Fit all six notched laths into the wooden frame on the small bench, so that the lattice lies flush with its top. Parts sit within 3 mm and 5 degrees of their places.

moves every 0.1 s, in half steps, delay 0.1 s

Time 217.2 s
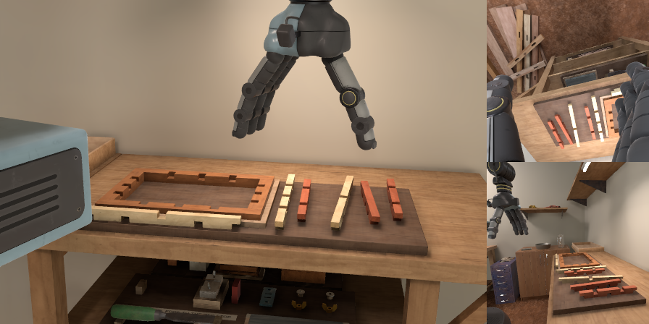C516 R525550466500600500412500547152t500408676i530590678m500590678r470590678e488397395

hold
Ri500503499r500503499
Ri500513494r500513494
Ri500520490r500520490
Ri500528483r500528483
Ri500521485r500521485
Ri500511491r500511491
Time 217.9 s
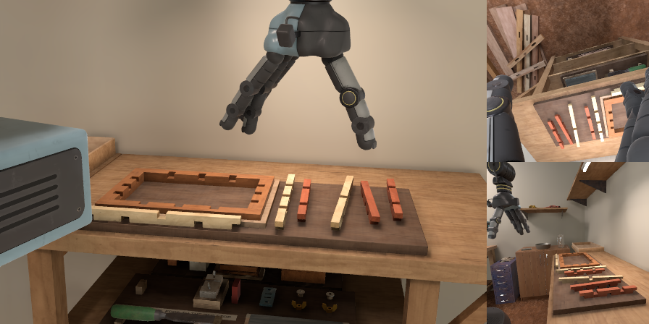C516 R525550466500600500412500547152t500407676i530619662m500590678r470619662e488397395

Ri500505496r500505496
hold
hold
Ri500505496r500505496 B504500502
B515500509
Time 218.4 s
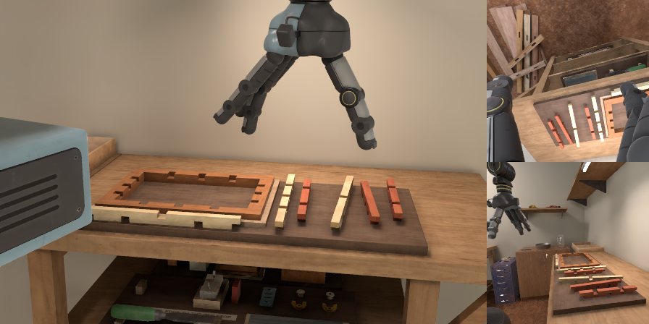C516 R525550467500600500412500547152t500407676i530622659m500590678r470622659e488397395

B530500518
B544501526
R499502506 B555502532
B562502536
B565502536
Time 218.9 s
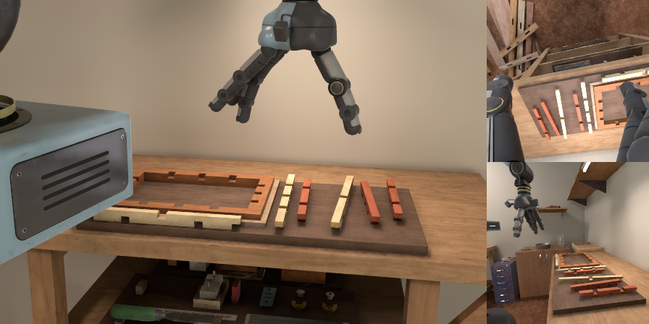C516 R522549496500600500408500538152t500407676i530625657m500590678r470625657e492397421

B563502535
B556502532
B546501526
B532501518
R502498496 B517500510
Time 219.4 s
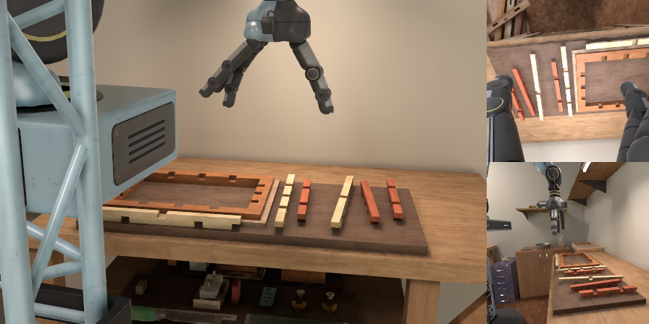C516 R517550529500600500404500529152t500407676i530625657m500590678r470625657e495397451

hold
R501498494
hold
hold
hold
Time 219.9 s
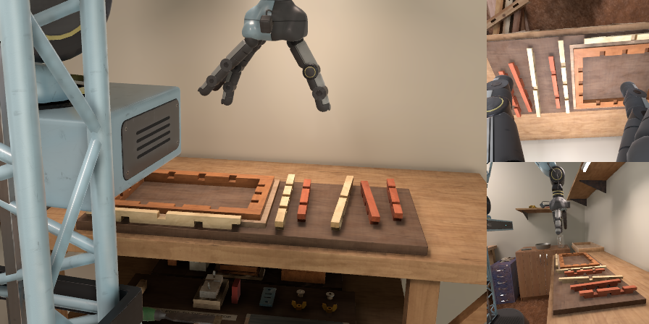C516 R517550530500600500404500528152t500407676i530625657m500590678r470625657e495397452

hold
R504500507t500502500m500498500
R506502516500498503500t500506500m500494500
R511506530502496506500t500509500m500491500
R515514540504496507500t500510500m500490500
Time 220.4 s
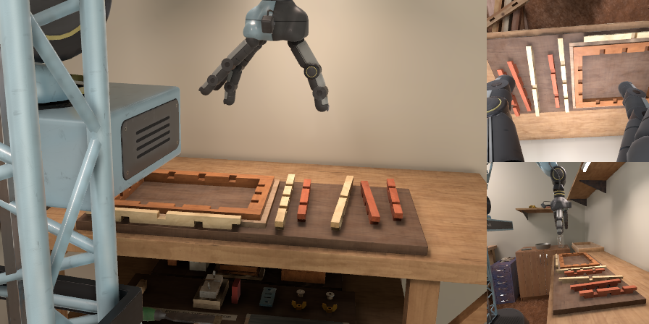C516 R518550533499600500404499527147t500413676i530625657m500584679r470625657e497399454

R519528552502496509500t500510499m500490499
R521540560503494510500t500509499m500490499
R524558563503494510500t500507500m500490500
R525572562503494510500t500506500m500490500
R524590563503492510500t500507500m500489500
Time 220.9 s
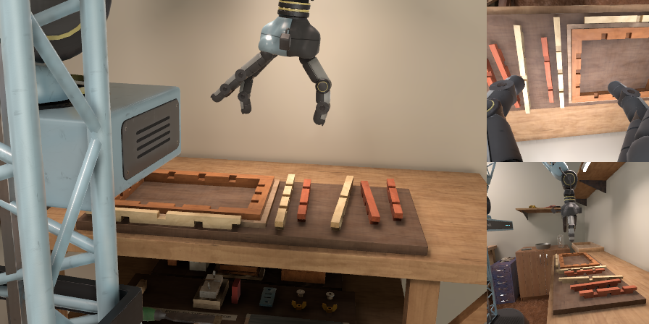C516 R523560546491600502403491523121t500425676i530625657m500569678r470625657e508409461

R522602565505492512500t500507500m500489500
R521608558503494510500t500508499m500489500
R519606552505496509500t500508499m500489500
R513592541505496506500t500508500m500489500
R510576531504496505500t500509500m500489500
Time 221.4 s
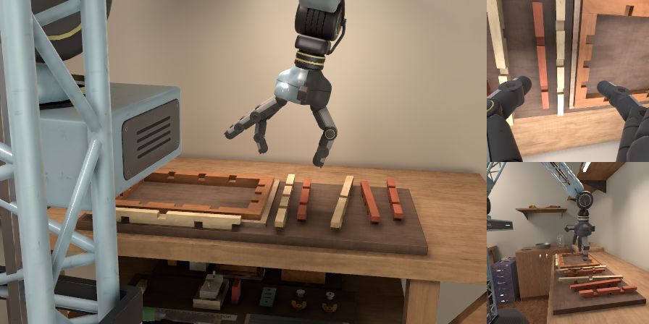C516 R528585560481598502403481517093t500436676i530625657m500552678r470625657e523435476

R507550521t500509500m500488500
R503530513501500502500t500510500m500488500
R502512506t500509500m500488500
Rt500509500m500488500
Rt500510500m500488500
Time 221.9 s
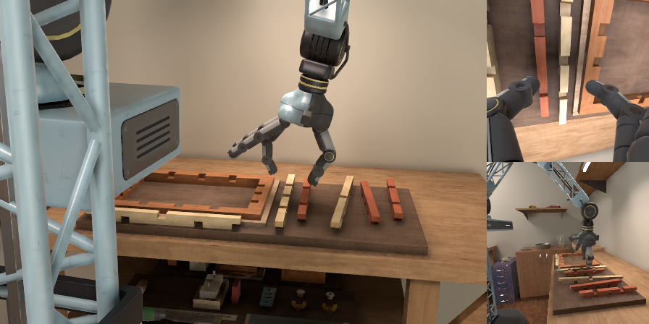C516 R529595564479598503404479516064t500448676i530625657m500535678r470625657e528447481

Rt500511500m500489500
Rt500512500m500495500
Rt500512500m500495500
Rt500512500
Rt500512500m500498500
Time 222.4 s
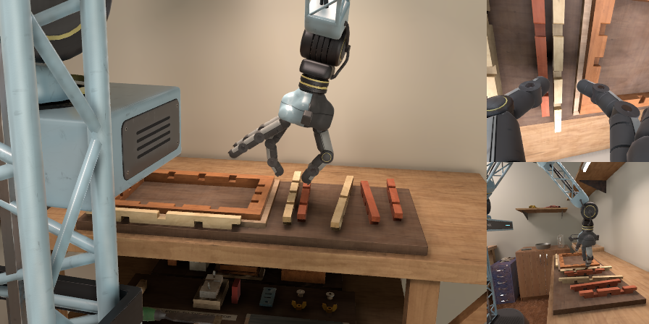C516 R529595564479598503403479516034t500465676i530625657m500522678r470625657e528446481

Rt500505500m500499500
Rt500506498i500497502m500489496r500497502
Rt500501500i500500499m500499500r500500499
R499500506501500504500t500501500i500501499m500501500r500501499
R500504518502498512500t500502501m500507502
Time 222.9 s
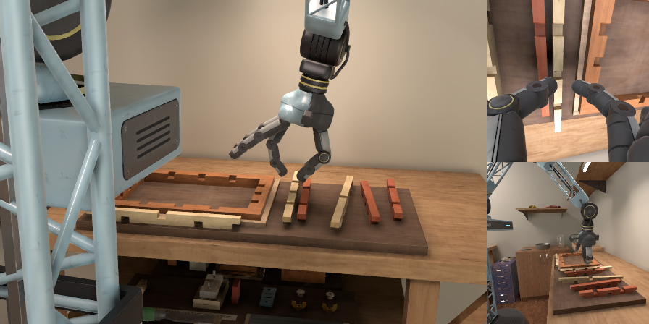C516 R529595564479598503404479516022t500472675i530623658m500517677r470623658e528446481

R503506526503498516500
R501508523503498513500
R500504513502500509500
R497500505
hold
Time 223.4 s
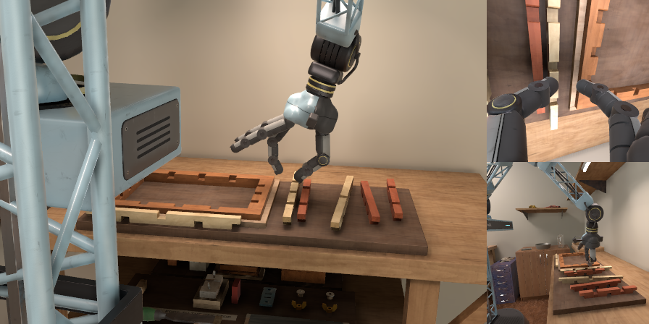C516 R529596569470595505406469514025t500474676i530625657m500523678r470625657e534454480

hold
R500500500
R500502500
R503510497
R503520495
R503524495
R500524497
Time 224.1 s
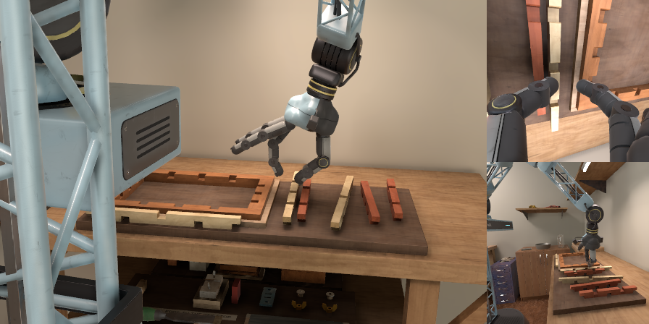C516 R530599568470595505406469514025t500474676i530625657m500523678r470625657e534457480

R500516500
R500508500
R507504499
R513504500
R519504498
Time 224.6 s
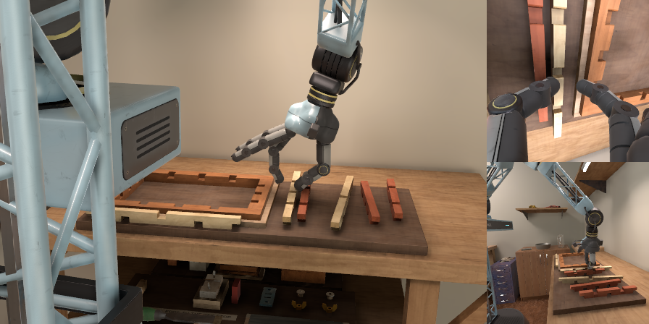C516 R530601568470595505406469514022t500477675i530625657m500523678r470625657e535458480

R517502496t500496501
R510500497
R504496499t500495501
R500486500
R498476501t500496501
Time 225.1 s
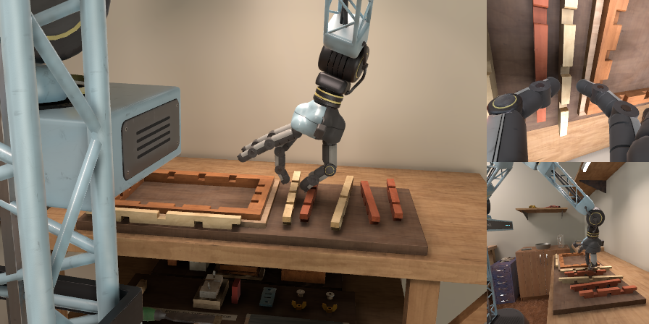C516 R533601568470595505406469514025t500475676i530625657m500523678r470625657e536458479

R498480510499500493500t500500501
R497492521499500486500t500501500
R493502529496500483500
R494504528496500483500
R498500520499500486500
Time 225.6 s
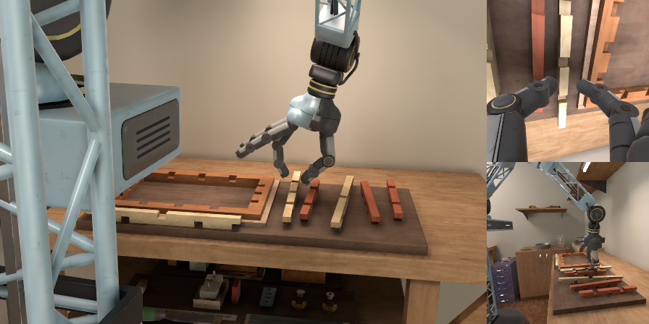C516 R532598572478598503404478515026t500474676i530625657m500523678r470625657e528454486

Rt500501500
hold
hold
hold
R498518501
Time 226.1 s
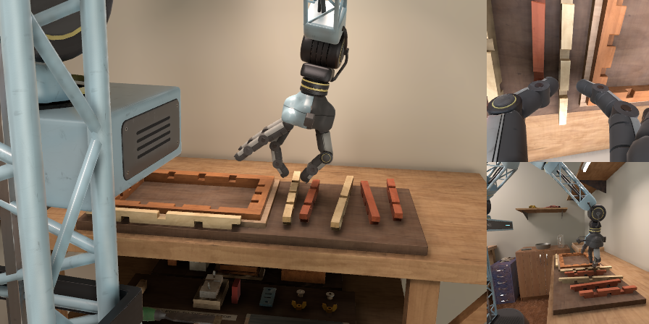C516 R533598574483598503403483515025t500475676i530625657m500523678r470625657e526453487

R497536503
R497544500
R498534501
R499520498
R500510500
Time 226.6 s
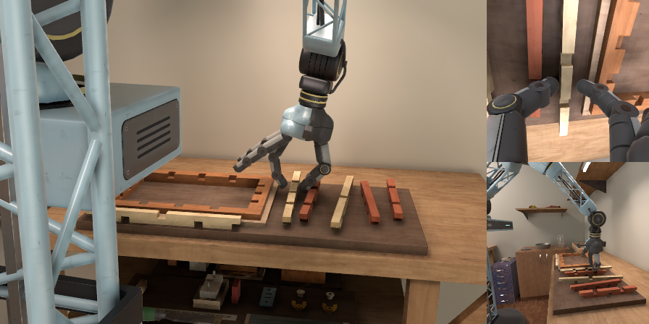C516 R532606574483598503403483515025t500475676i530625657m500523678r470625657e526459489

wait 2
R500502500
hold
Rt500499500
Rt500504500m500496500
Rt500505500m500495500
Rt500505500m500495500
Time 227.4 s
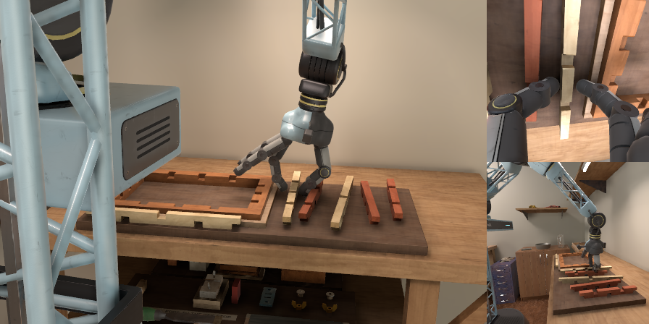C516 R532607574483599503403483515021t500477676i530625657m500521678r470625657e527459490

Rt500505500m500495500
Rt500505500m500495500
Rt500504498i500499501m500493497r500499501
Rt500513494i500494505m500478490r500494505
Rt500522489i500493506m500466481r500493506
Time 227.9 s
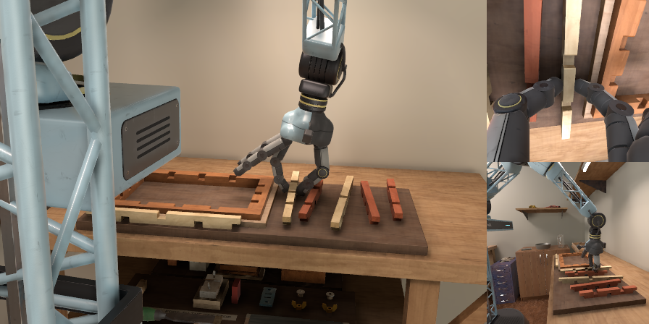C516 R532607574483598503403483515012t500481676i530624657m500516678r470624657e527459490

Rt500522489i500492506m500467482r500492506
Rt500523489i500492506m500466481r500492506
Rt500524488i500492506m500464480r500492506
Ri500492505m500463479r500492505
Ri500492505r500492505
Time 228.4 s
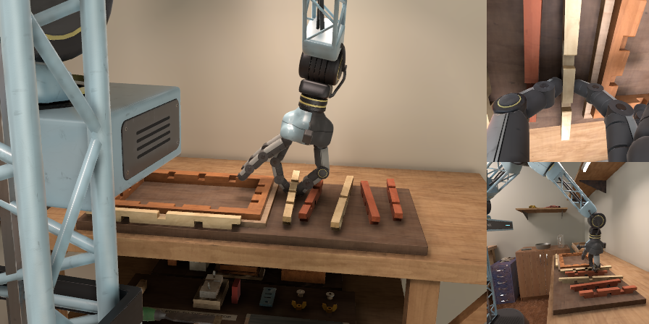C516 R532607574483598503403483515009t500482675i530612667m500515677r470612667e527460490

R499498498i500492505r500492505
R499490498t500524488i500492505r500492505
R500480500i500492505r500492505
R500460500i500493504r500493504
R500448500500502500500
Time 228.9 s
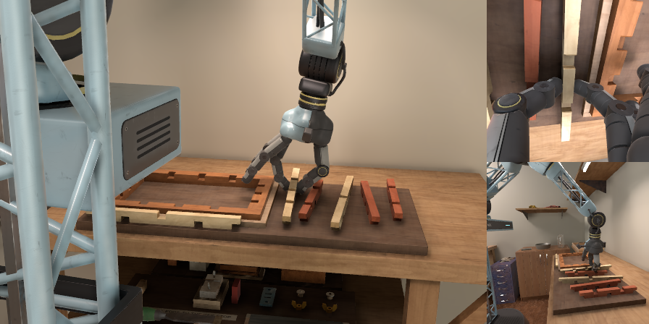C516 R532604574483598503403483515009t500482675i530600674m500515677r470600674e526457488

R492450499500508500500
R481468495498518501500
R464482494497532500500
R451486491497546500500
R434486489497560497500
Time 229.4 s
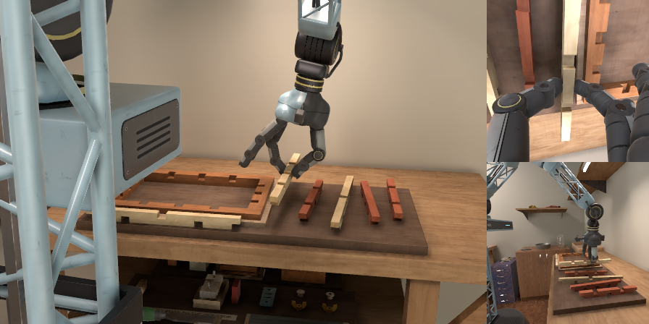C516 R527595573484599505406483531009t500482675i530597676m500515677r470597676e520446487

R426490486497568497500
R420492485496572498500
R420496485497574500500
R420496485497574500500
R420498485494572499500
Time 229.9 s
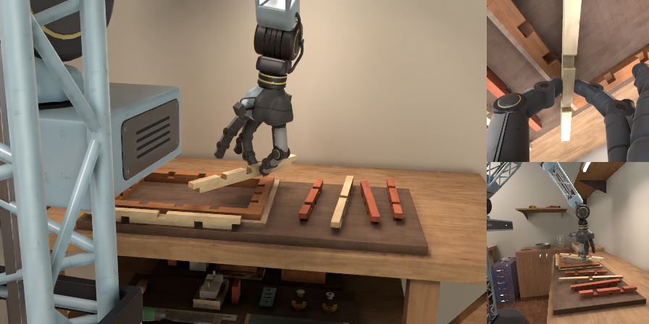C516 R511594571490599511436485575009t500482675i530597676m500515677r470597676e504435492

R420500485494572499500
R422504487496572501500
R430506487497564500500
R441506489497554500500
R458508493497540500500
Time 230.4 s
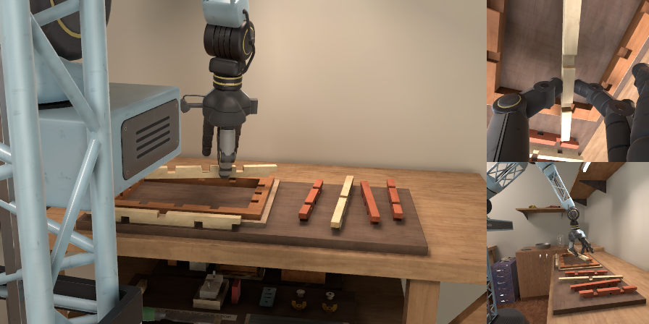C516 R490594567498599513497487599009t500482675i530597676m500515677r470597676e474428499

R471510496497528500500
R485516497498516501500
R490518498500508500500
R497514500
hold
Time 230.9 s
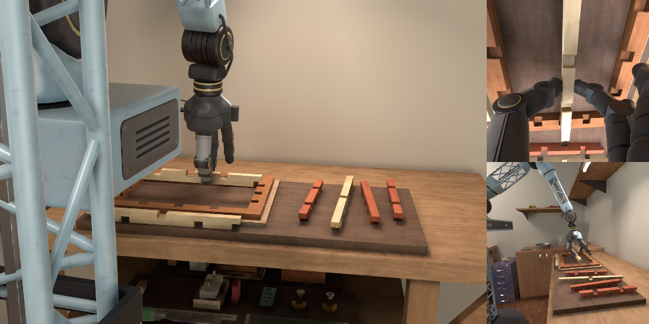C516 R484597566500599512516488598009t500482675i530597676m500515677r470597676e468429502

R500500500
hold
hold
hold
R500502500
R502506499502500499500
